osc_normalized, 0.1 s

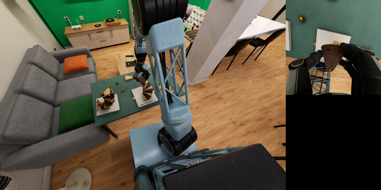R 639 33 967, 0 -2 -100, 29 -96 2, 62, tips 0 -43 175, 30 28 177, 0 42 178, -30 29 177. Base. Camera 9 185 1638, 54 -14 -83, -25 -97 0

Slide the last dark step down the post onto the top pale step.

[0.000, 0.000, -0.079, 0.000, 0.000, 0.000, 0.38, 0.000, 0.000, 0.000, 0.000, 0.000, 0.000, 0.000, 0.000, 0.000, 0.000, 0.000, 0.000, 0.000, 0.000, 0.000]
